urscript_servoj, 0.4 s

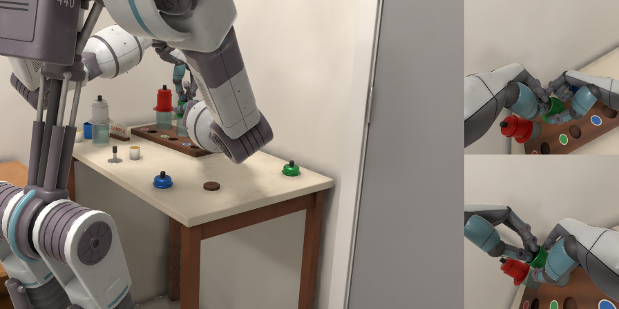R joints 53 -2 -60 59 -37 -19 154, 826 321 114, 33 91 -25, 94 -35 0, 30, tips 22 22 153, 22 90 155, 9 56 79. L joints 49 30 -18 82 41 -74 -8, 823 331 157, -1 2 -100, -95 32 1, 1, tips 23 -48 153, 34 -69 154, 9 -69 154. Torso joints 542. Base. Camera -803 -813 581, 82 48 -30, 51 -86 4
servoj([0.9203, -0.0302, -1.0472, 1.0381, -0.6418, -0.3269, 2.6899]) # right
rq_move(191) # right
set_thumb([0.022, 0.022, 0.153]) # right
set_index([0.022, 0.090, 0.155]) # right
set_middle([0.009, 0.056, 0.079]) # right
servoj([0.8608, 0.5320, -0.3082, 1.4225, 0.7147, -1.2859, -0.1351]) # left
rq_move(253) # left
set_thumb([0.023, -0.048, 0.153]) # left
set_index([0.034, -0.069, 0.154]) # left
set_middle([0.009, -0.069, 0.154]) # left
set_torso([0.542])
set_base([0.000, 0.000, 0.0000])

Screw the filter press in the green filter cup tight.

servoj([0.9205, -0.0310, -1.0471, 1.0366, -0.6438, -0.3265, 2.6893]) # right
rq_move(223) # right
set_thumb([0.021, 0.036, 0.151]) # right
set_index([0.024, 0.076, 0.152]) # right
servoj([1.0156, 0.5392, -0.3635, 1.1323, 1.1657, -1.4067, -0.9073]) # left
rq_move(255) # left
set_thumb([0.022, -0.060, 0.149]) # left
set_index([0.032, -0.063, 0.152]) # left
set_middle([0.009, -0.063, 0.151]) # left
